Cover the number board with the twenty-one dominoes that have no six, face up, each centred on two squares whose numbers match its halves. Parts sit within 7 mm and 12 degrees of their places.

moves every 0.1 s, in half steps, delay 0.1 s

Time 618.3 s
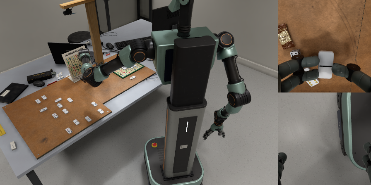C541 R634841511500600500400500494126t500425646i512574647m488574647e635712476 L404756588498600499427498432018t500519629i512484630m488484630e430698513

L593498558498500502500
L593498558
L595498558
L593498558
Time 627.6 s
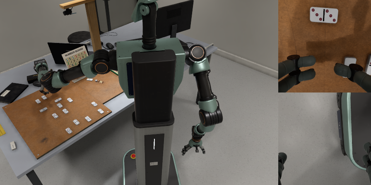C541 R583841474500600500400500502126t500425646i512574647m488574647e582712439 L331756551500600500428500431027t500523629i512479631m488479631e372684485

B485532494
B490522496
B495510498
hold
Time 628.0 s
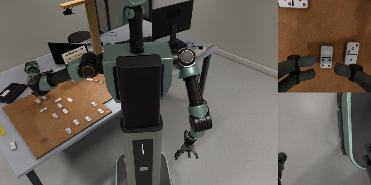C541 R573841467500600500400500503126t500425646i512574647m488574647e572712433 L322756548500600500427500432027t500523629i512479631m488479631e363684481

hold
hold
hold
hold
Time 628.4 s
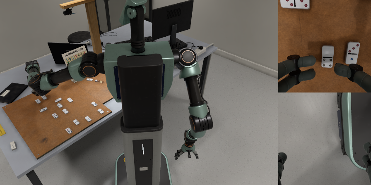C541 R574841468500600500400500503126t500425646i512574647m488574647e572712433 L323756548500600500427500432027t500523629i512479631m488479631e363684481

hold
hold
L502518498
L500538496
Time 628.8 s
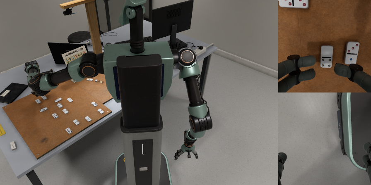C541 R574841468500600500400500503126t500425646i512574647m488574647e572712433 L322757548500600500427500432027t500523629i512479631m488479631e364685482

L500538498
L500526498
hold
L502500500
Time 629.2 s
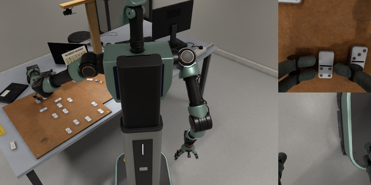C541 R574841468500600500400500503126t500425646i512574647m488574647e572712432 L322764548500600500427500432027t500523629i512479631m488479631e366689483

L502498500
hold
Lt500494500i500504500m500504500
Lt500493500i500505500m500505500
Li500505500m500505500
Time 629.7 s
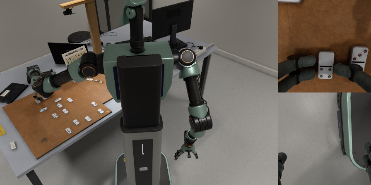C541 R574841468500600500400500503126t500425646i512574647m488574647e572712432 L322764548500600500427500432022t500520630i512481631m488481631e366689484

Lt500497500i500505500m500505500
Lt500501499i500501499m500501499
Lt500499497i500502498m500502498
L500498498
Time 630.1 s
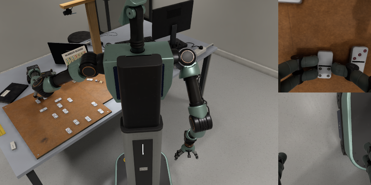C541 R574841468500600500400500503126t500425646i512574647m488574647e572712433 L322764548500600500427500432018t500518630i512483631m488483631e366689484

L500490500t500496498
L504480500i500502500m500502500
L520472505500508500500
L539468510500518500500t500497499
